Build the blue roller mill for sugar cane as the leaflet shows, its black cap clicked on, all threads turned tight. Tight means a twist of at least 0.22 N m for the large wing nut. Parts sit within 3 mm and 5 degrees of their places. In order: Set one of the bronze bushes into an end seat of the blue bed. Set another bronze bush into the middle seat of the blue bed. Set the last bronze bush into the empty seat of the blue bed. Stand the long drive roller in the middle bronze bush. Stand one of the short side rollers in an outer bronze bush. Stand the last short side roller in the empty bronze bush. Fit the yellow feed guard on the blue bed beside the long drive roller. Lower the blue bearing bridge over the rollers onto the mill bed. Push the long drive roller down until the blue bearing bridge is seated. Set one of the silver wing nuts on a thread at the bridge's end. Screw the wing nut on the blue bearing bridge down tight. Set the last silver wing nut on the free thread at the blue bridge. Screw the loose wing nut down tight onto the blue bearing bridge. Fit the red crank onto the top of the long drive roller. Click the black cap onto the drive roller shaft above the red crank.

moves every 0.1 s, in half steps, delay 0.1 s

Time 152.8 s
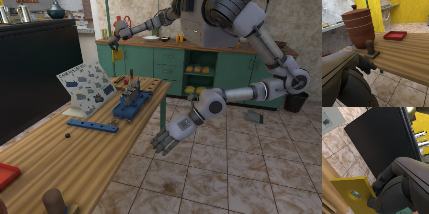C529 R409589644512589543404500527002t515537624i521554626m505554625r488543555l472540551e508528613 L505620398468590528580510560096t515512623i526395624m505394625r484394622l460398603e618564418

B494531482
Rm500487492 B492544475
B490554469
B489561464
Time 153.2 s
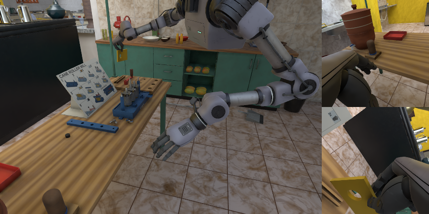C529 R427589638515589542406500533002t515537624i521554626m505554625r488543555l472540551e523528601 L507620386470590530583510554096t515512623i526395624m505394625r484394622l460398603e621565399

B489565462
R501500498 B489565462
B489563463
R499496502503500499500 B490558466
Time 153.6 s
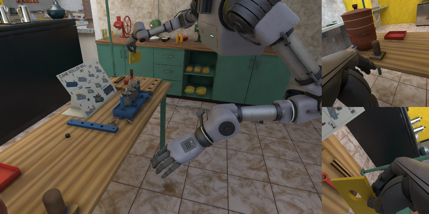C529 R452589627519589541409500542002t515537624i521554626m505554624r488543555l472540551e547527578 L507619368473590533588510546096t515512623i526395624m505394625r484394622l460398603e622565366

B491550471
B493539477
B495526484
B498513492
